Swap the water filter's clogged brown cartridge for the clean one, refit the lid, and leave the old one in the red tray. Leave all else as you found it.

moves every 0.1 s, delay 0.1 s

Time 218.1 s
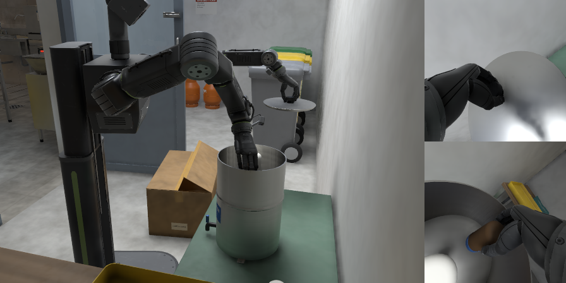C520 R527619504500600500519500402054t513506605i518573606m504573605r489573602l478574592e487529479 L583596634500600500403500526017t513476604i518445605m503447605r490451602l477449592e488556657

R498500499500495500500t500504500i500496500m500495500r500495500l499496500e499493507 Li499513496
R498500499500493500500t500504500i500496500m500498500l500496500e498492507 Lt502485496
R498499500500490500500t499499500i500496500m500501500
R499499500500485500500t499510499i500495499m500497499r500497500l500497500
R499499500500476500500t501528494i499486497m500492498
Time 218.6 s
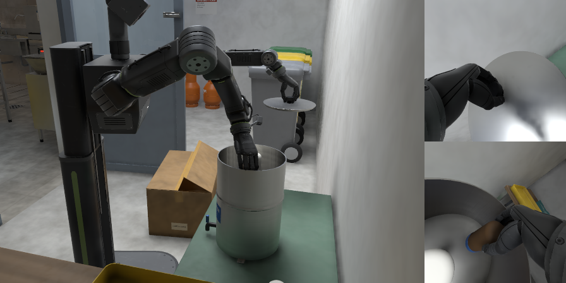C520 R526619504500600500527500404048t514508605i518569606m504569605r489566602l477567592e486526481 L583596634500600500403500526018t513477604i518445605m503447605r490451602l477449592e488556657

R499499499500465500500t504543485i499477495m500487497
R499498499500453500500t504543484i499476494m500487497e482510458
R499498499501443500500i500474494m500485497r500498500l500497500e473528435
R499498499501438500500t503537487i500477495m501486497r500497500e463545421
R499498499501436500500t502530492i500481497m501489498e455554424 Lt502485496i499512497m500502499
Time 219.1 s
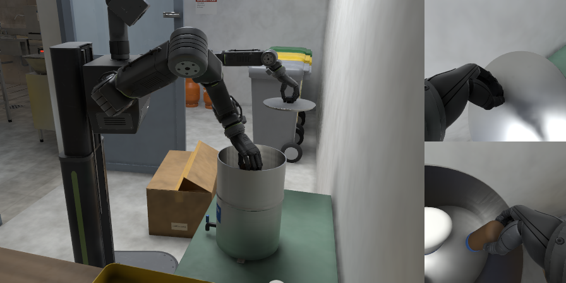C520 R526619505499600500576501434043t513512604i517568605m503568605r489563602l477565592e480528468 L583596634500600499403500526018t513477604i518445605m503447605r490451602l477449592e488556657

R499498499501436499500t501522495i500485498m501491498e451556436
R499498499501436499500t500516497i500489499m501493499e453551451
R499498498501438500500t500512498i500491499m501494499e462541467 Lt501486496
R499498498501440500500t500507500i500494500m501495500e474527480
R499497499502442500500t500509499i500492499
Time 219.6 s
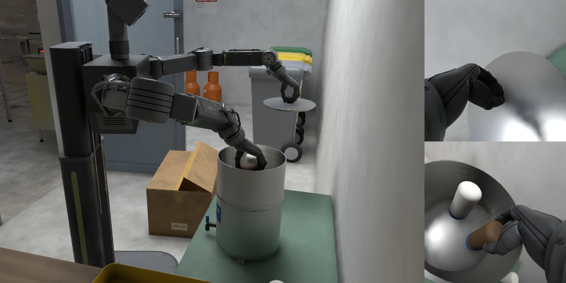C520 R526619504498600499596502527045t513511604i518569605m503568605r489561602l477562592e460550442 L583596633500600500403500526018t513477604i518445605m503447605r490451602l477449592e488556657

R500497499502443499500t499515498i500489499m500493499e500515498
R500497499502442500500t500524495i499484498m500490498
R499497500502440500500t500530493i499481497m500489498
R499497500502437501500t499528493
R500496501503436501500t499526494
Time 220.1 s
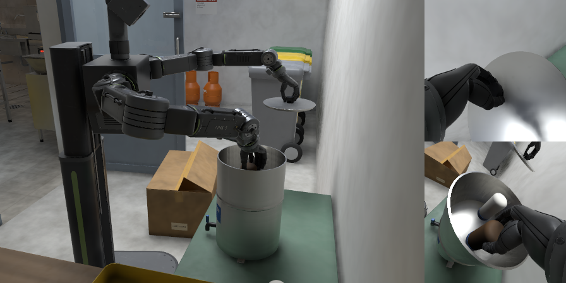C520 R526619504500600498539502592044t514512605i518569605m503568606r489561602l477562592e460557441 L583596634500600500403500526018t512477604i518445605m503447605r490451602l477449592e488556657

R500496501503449501500t499524494i499482497e535505524
R499496502502470501500t499522495i499484498m501489498e523500517
Rt500519496i500486498m501491498
Rt500518497i500488499m501492498
Rt500517497m501493498
